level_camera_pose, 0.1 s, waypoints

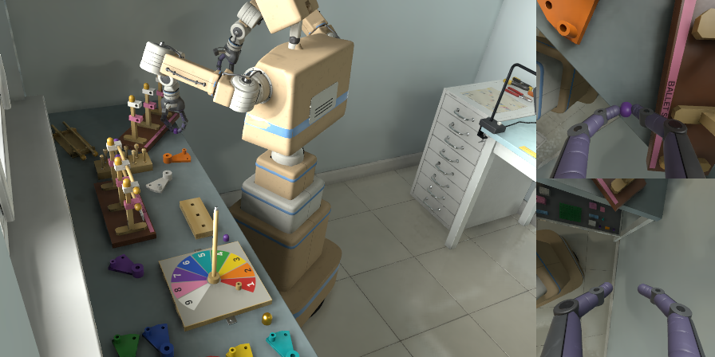R -117 869 1936, -30 93 22, -47 -34 81, 35, tips 0 -27 146, 0 25 146. L -278 1008 1695, 6 100 6, -98 5 18, 15, tips 0 16 146, 0 -16 146. Base. Camera 1051, 5 58 81, 100 -9 0
R471717734470593522453466581035t500500500i500500500 L431752674506600506402505518015t500500500i500500500 B500500500

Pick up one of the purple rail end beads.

R471717734470593521453467582034 L431754674506600506402505518001t500499500i500503499
